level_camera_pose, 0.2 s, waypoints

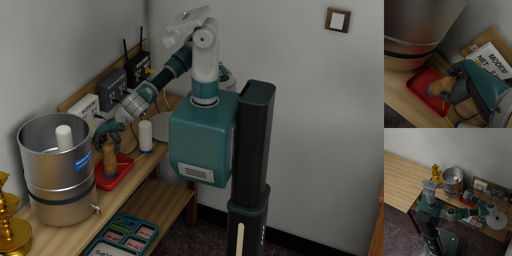R -282 1214 1636, 0 100 0, -97 0 23, 44, tips 16 17 124, 21 75 125, 4 77 125, -13 70 122, -28 71 109. Base. Camera 1331, 1 56 83, 100 -1 0
R430804659500600500403500523044t500500500i500500500m500500500r500500500l500500500 B500500500

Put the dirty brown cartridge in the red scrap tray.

R430804659500600500403500525045t500499500i500501500m500502500r500503500l500503500
